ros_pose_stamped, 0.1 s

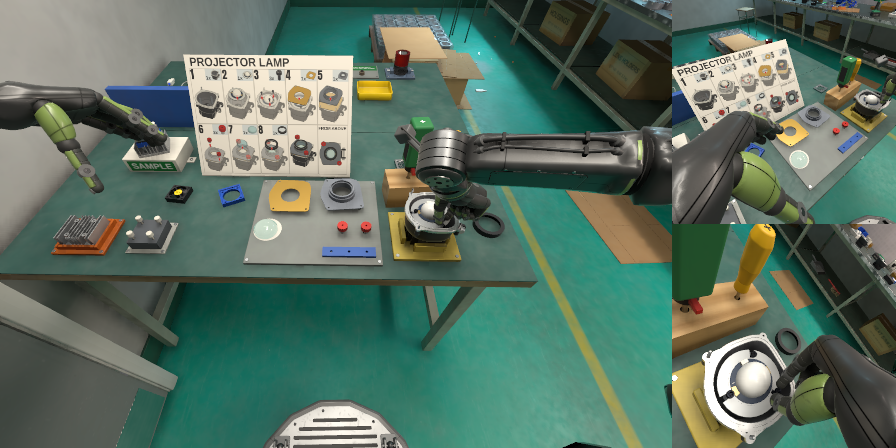R 481 -228 99, 0 5 -100, 47 -88 -4, 0, tips 15 36 124, 16 58 125, 6 44 72, -10 40 65, -22 40 58. L 440 293 287, -21 -54 -82, -93 36 1, 96, tips 15 12 123, 21 -106 124, 4 -106 125, -13 -107 122, -28 -104 102. Base. Head -1 51. Camera 99 0 553, 63 -1 -78, -2 -100 0
right_pose: {position: {x: 0.4815, y: -0.2282, z: 0.0989}, orientation: {x: -0.970, y: -0.242, z: -0.006, w: 0.023}}
right_gripper: {position: 0.0000}
right_thumb: {thumb_x: 0.0150, thumb_y: 0.0360, thumb_z: 0.1245}
right_index: {index_x: 0.0159, index_y: 0.0577, index_z: 0.1252}
right_middle: {middle_x: 0.0064, middle_y: 0.0441, middle_z: 0.0723}
right_ring: {ring_x: -0.0096, ring_y: 0.0400, ring_z: 0.0646}
right_little: {little_x: -0.0216, little_y: 0.0396, little_z: 0.0583}
left_pose: {position: {x: 0.4402, y: 0.2927, z: 0.2874}, orientation: {x: 0.540, y: -0.786, z: 0.168, w: 0.251}}
left_gripper: {position: 0.0960}
left_thumb: {thumb_x: 0.0150, thumb_y: 0.0120, thumb_z: 0.1231}
left_index: {index_x: 0.0211, index_y: -0.1057, index_z: 0.1242}
left_middle: {middle_x: 0.0040, middle_y: -0.1062, middle_z: 0.1253}
left_ring: {ring_x: -0.0126, ring_y: -0.1069, ring_z: 0.1215}
left_little: {little_x: -0.0281, little_y: -0.1044, little_z: 0.1022}
base: {forward: 0.0000, left: 0.0000, turn_left: 0.000}
head: {pan: -0.015, tilt: 0.887}

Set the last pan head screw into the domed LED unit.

right_pose: {position: {x: 0.4814, y: -0.2284, z: 0.0974}, orientation: {x: -0.970, y: -0.241, z: -0.006, w: 0.022}}
right_thumb: {thumb_x: 0.0147, thumb_y: 0.0379, thumb_z: 0.1240}
right_index: {index_x: 0.0156, index_y: 0.0568, index_z: 0.1256}
right_middle: {middle_x: 0.0064, middle_y: 0.0440, middle_z: 0.0721}
right_ring: {ring_x: -0.0097, ring_y: 0.0400, ring_z: 0.0646}
right_little: {little_x: -0.0214, little_y: 0.0396, little_z: 0.0581}
left_pose: {position: {x: 0.4402, y: 0.2929, z: 0.2873}, orientation: {x: 0.540, y: -0.786, z: 0.168, w: 0.251}}
base: {forward: 0.0001, left: 0.0001, turn_left: 0.000}
